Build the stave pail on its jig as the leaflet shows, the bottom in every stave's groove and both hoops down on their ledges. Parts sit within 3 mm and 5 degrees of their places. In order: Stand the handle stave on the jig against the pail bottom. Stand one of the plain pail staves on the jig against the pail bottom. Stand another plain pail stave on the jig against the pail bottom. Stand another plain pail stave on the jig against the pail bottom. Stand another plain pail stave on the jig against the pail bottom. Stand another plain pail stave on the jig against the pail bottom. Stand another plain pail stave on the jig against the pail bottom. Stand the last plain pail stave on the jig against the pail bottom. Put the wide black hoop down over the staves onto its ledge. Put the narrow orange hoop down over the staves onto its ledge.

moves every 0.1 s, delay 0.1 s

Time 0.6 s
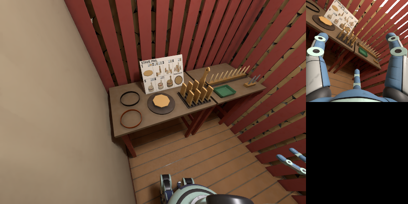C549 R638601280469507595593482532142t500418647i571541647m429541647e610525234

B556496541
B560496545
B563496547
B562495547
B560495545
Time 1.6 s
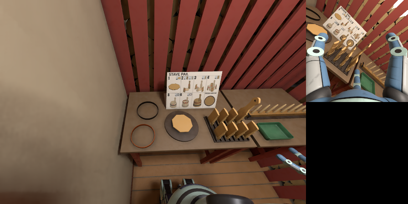C549 R638602280468507595593482532142t500418647i571541647m429541647e610525233

hold
hold
hold
hold
hold
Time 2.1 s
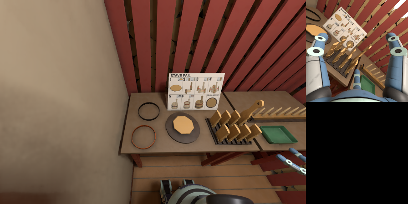C549 R638601280468507595593482532142t500418647i571541647m429541647e610525236

hold
hold
R504498514497500500500t500503500i497498500m503498500
R508496530492501500500t500512500i490494500m510494500
R511494545481502501500i490494500m510494500
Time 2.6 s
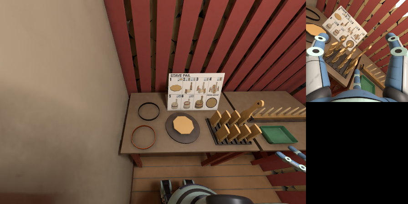C549 R639601284468510594593483533142t500420647i569540647m431540647e609525237

R512493552470504501500t500510499i491495499m509495499
R513491556463506500500t500507499i491495499m509495499
R514490558460509499500t500506500i490495500m510495500
R515490559460512498500t500505500i489494500m511494500
R515490559461513496500t500506500i489494500m511494500
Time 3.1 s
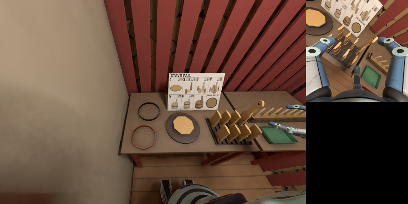C549 R646599313476563574596503528108t500435646i553531647m447531647e588515251

R515490559463513494500t500507500i490494500m510494500
R515491557468513494500t500508500i490494500m510494500
R513493549480510495500t500509500i490494500m510494500
R510496537490506496500t500509500i490494500m510494500
R505498519t500509500i490494500m510494500
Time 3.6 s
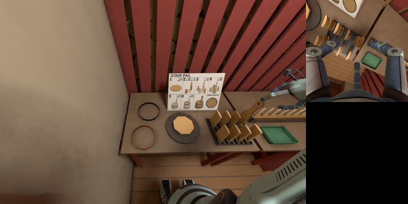C549 R653595341494594532600505506077t500447646i538522647m462522647e587520268

R502499506499501499500t500511500i490494500m510494500
Rt500512500i494497500m505497500
Rt500512500i496498500m504497500
Rt500512500i497498500m503498500
Rt500502500i496497499m504497499
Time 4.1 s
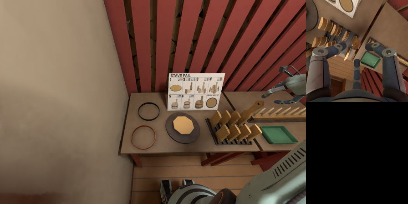C549 R654595344496595530600503504050t500464647i527516647m472516647e588523272

Rt500508497i485491495m515492495
Rt500503499i497498499m503499499
Rt500511497i490495496m510495496
Rt500500502i507504503m493504503
R500501500t500499502
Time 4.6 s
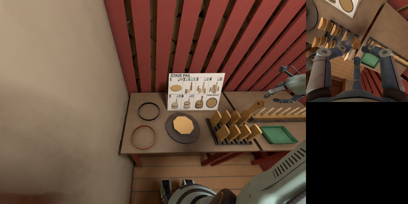C549 R654595344496595530600503504028t500474644i517510644m483510644e588523272

R503508500
R505516500500500499500
R505523501i501501500
R503526503
R501527504500499500500
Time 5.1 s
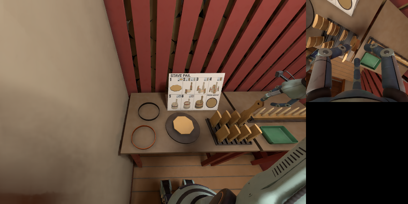C549 R655603344496595530600503504041t500471647i525514647m475514647e590524273

R500526504t500505500i495497500m505497500
R500522503
R500517502t500503500i498499500m502499500
R500512502t500504499i495497498m506497498
R500508501t500501500i499499500m502499500
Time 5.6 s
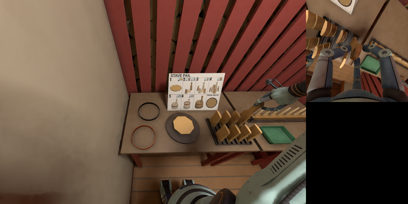C549 R655615346496595530600503505033t500476647i521512647m479512647e593527276

Rt500504499i495497498m505497498
Rt500500501i501500501m499500501
Rt500504500i497498500m503498500
Rt500504500i498499501
Rt500505500i496498500m504498500
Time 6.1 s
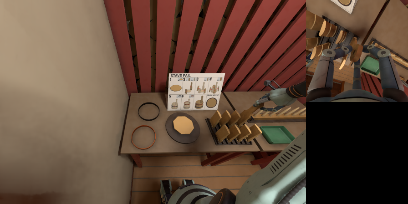C549 R655616346496595530600502505025t500479647i518510646m483510646e593528276

Rt500505500i496498500m504498500
Rt500505500i496498500m504498500
Rt500503500i496498500m504498500
Rt500499500i496497500m500499500
Ri495497500m499500500
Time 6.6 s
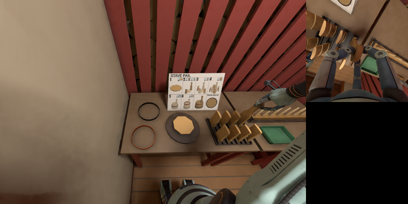C549 R655616346496595530600502505015t500484647i513508647m487508647e593528276

Ri495496499
Ri495496499
Ri495496499
R500498500t500502499i499498499m501499499
R500488500t500507497i495496496m506496497
